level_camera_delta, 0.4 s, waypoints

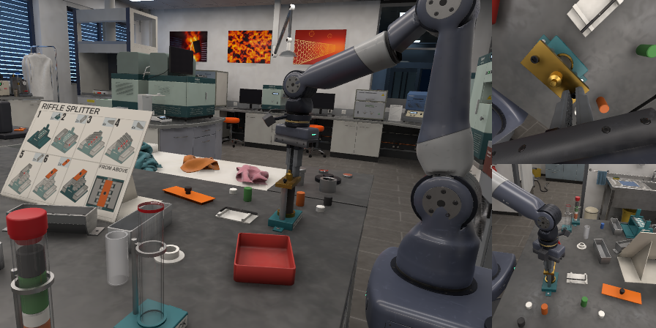R 136 212 881, 0 100 0, -65 0 76, 9. Base. Camera 341, 1 22 98, 100 -5 0

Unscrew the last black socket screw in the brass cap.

R500500500500389500491 B500500500
